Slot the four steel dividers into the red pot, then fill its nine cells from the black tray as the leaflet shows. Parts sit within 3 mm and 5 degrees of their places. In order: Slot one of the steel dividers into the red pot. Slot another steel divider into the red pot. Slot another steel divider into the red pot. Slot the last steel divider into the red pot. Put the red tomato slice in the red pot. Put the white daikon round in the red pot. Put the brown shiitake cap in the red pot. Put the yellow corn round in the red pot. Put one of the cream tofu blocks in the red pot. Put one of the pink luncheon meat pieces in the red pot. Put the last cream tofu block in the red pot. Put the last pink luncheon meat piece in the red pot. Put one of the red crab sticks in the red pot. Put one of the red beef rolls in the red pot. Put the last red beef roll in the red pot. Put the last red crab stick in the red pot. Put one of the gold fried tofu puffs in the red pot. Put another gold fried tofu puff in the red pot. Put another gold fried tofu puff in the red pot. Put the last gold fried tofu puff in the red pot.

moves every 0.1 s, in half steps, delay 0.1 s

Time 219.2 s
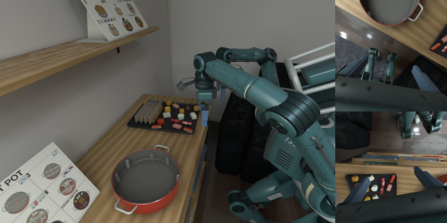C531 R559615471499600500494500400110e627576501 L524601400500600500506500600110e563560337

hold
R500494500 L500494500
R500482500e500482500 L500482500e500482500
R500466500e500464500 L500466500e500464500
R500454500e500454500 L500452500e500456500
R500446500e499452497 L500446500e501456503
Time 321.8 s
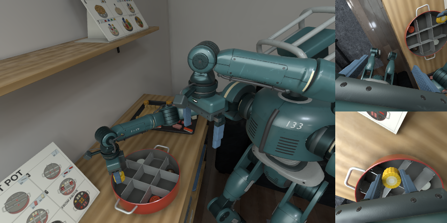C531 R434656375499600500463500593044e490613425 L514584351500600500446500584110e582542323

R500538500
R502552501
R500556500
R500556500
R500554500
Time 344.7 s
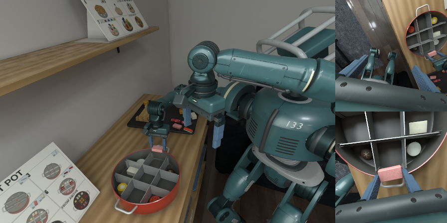C531 R475656416497599490404500528055e510617488 L514584351500600500446500584110e582542323

B504508498
B507513496
B509518494
B511523492
B513527491
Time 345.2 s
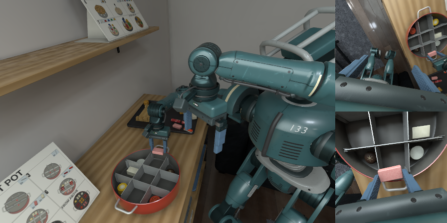C531 R476656410497599490404500529055e512616481 L514584344500600500447500585110e582542315

B515530490
B517533489
B518535488
B519536488
B519537488
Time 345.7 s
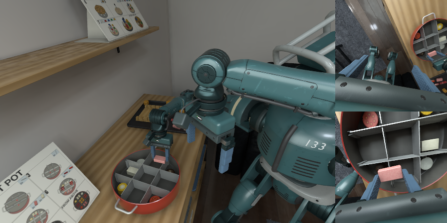C531 R479656396496599490406500533055e518616465 L514584328500600500451500587110e581542296

B518536488
B517535489
B516533489
B515530490
B514526491
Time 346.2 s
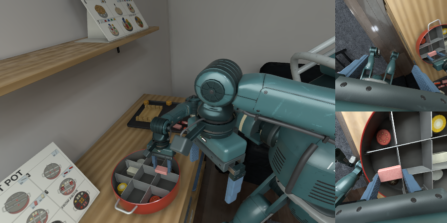C531 R481656380496599491407500537055e523616448 L513584311500600500455500589110e578542276

B512522493
B509517494
B506512496
B503507498
hold
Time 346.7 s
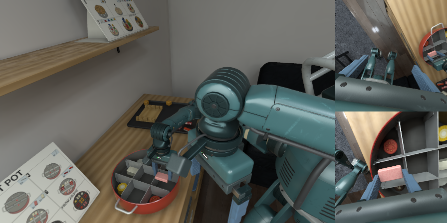C531 R481656373496599491408500539055e525617440 L512584303500600500456500590110e577542267

hold
hold
hold
hold
R500520500
R498542499
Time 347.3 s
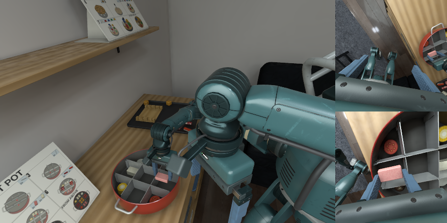C531 R481657374496599491408500539055e525617440 L512584304500600500456500590110e577542267

R498554499
R500558500
R500562500
R500560500
R500550500
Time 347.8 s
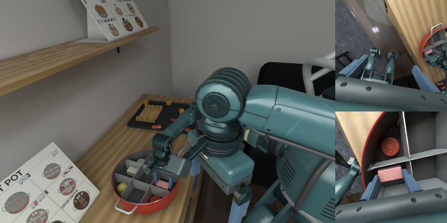C531 R481672373496599491408500539055e526620441 L512584304500600500456500590110e577542267

R500536500
R500518500
R500506500
hold
hold
R500502500500500500504
